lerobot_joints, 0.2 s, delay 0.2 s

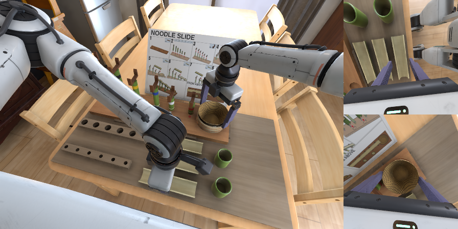R joints 90 7 -110 58 101 -73 96, 561 -51 795, 0 0 -100, -72 -70 0, 128. L joints 94 21 -115 128 78 -69 18, 274 64 784, 0 0 -100, -100 1 0, 62. Torso joints 318. Base. Head 14 52. Camera 143 18 1280, 60 15 -79, 24 -97 0
{"right_j1.pos": 90.4, "right_j2.pos": 6.6, "right_j3.pos": -110.4, "right_j4.pos": 58.3, "right_j5.pos": 101.2, "right_j6.pos": -72.9, "right_j7.pos": 95.6, "right_grip.pos": 100, "left_j1.pos": 93.8, "left_j2.pos": 20.6, "left_j3.pos": -115.2, "left_j4.pos": 128.1, "left_j5.pos": 77.8, "left_j6.pos": -69.2, "left_j7.pos": 18.2, "left_grip.pos": 48, "t1.pos": 318.3, "forward.pos": 0.0, "left.pos": 0.0, "turn_left.pos": 0.0, "pan.pos": 14.1, "tilt.pos": 52.0}

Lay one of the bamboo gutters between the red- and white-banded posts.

{"right_j1.pos": 94.9, "right_j2.pos": 11.8, "right_j3.pos": -109.8, "right_j4.pos": 66.6, "right_j5.pos": 102.1, "right_j6.pos": -74.8, "right_j7.pos": 98.0, "right_grip.pos": 100, "left_j1.pos": 90.5, "left_j2.pos": 19.8, "left_j3.pos": -117.8, "left_j4.pos": 126.2, "left_j5.pos": 73.3, "left_j6.pos": -67.8, "left_j7.pos": 18.8, "left_grip.pos": 48, "t1.pos": 317.5, "forward.pos": -0.2, "left.pos": 0.0, "turn_left.pos": 0.0, "pan.pos": 14.2, "tilt.pos": 51.8}
